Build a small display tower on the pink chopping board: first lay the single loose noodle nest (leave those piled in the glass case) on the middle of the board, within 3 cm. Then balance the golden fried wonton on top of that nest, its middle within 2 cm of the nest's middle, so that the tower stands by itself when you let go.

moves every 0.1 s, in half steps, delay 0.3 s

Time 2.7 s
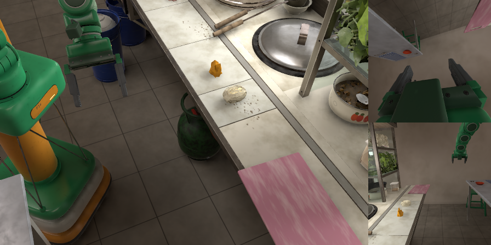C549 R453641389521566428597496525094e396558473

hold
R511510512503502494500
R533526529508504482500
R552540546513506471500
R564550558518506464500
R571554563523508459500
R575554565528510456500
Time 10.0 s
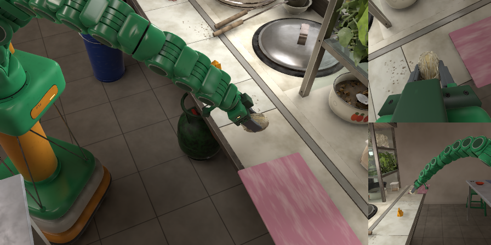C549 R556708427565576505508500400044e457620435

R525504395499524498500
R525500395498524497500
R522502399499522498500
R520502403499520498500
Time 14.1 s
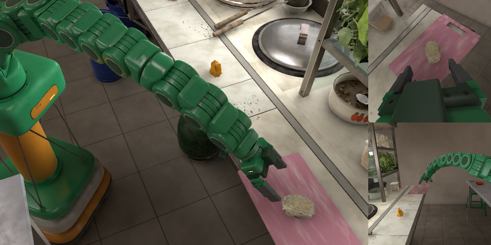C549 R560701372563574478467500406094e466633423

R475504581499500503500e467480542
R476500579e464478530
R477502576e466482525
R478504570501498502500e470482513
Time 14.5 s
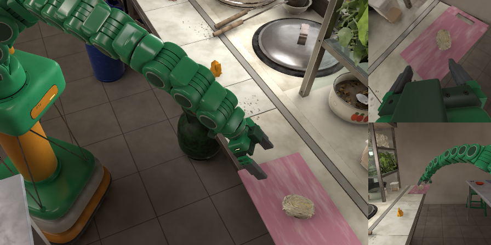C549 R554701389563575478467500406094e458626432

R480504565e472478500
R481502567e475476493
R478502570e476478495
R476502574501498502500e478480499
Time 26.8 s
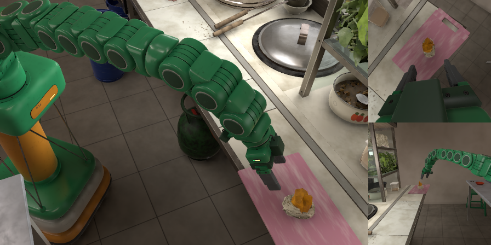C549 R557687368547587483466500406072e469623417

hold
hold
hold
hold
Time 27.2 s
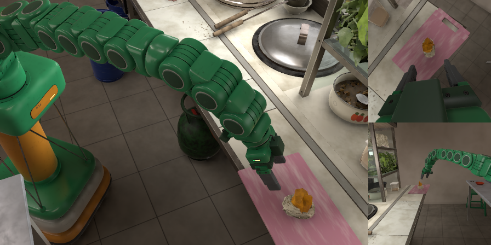C549 R557687368547587483466500406072e469623417

done
